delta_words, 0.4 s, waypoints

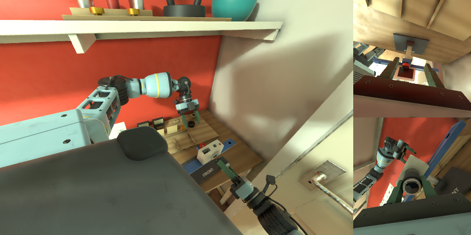R 187 449 256, -52 -5 85, 55 74 38, 45. L 83 416 464, 26 83 -50, 88 0 47, 66. Base. Head 51 39. Camera 616, 0 63 78, 100 0 0

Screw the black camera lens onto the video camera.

R left 4 up 1 away 7 tipaway 0 close 10 L right 0
